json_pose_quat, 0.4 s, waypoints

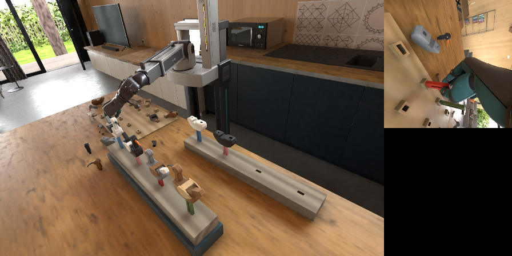R 705 76 1008, -7 -58 -81, 99 -12 0, 5, tips 15 36 122, 23 57 122, 7 56 123, -8 30 71, -17 30 62. Base. Camera 1115 1103 1541, -58 -60 -54, -66 74 -11
{"arm": {"position": [0.705, 0.076, 1.008], "rotation": [0.202, 0.711, 0.633, -0.229], "gripper": 0.005, "thumb": [0.015, 0.036, 0.122], "index": [0.023, 0.057, 0.122], "middle": [0.007, 0.056, 0.123], "ring": [-0.008, 0.030, 0.071], "little": [-0.017, 0.030, 0.062]}, "base": [0.000, 0.000, 0.000]}

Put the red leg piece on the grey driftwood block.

{"arm": {"position": [0.704, 0.087, 1.044], "gripper": 0.000, "thumb": [0.016, 0.045, 0.119], "index": [0.023, 0.055, 0.121], "middle": [0.006, 0.050, 0.121], "ring": [-0.008, 0.029, 0.066], "little": [-0.016, 0.031, 0.060]}}
